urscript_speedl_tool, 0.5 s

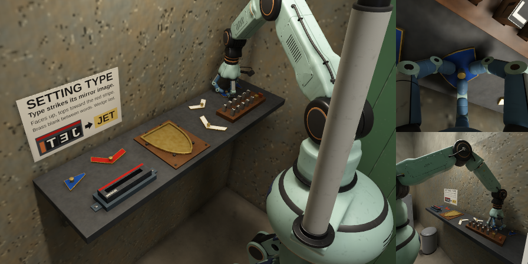R 183 685 1205, 1 100 0, -67 0 -74, 24, tips 0 -20 132, 17 10 133, -17 10 133. Base. Camera 691, 5 60 80, 100 -8 0

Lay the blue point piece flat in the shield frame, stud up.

speedl(in_tool([0.000, 0.000, 0.000, 0.00, 0.00, 0.00]), a=5)
rq_move(240)
set_thumb([0.000, 0.016, 0.000])
set_index([-0.015, -0.009, 0.000])
set_middle([0.014, -0.010, 0.000])
set_base([0.000, 0.000, 0.000])
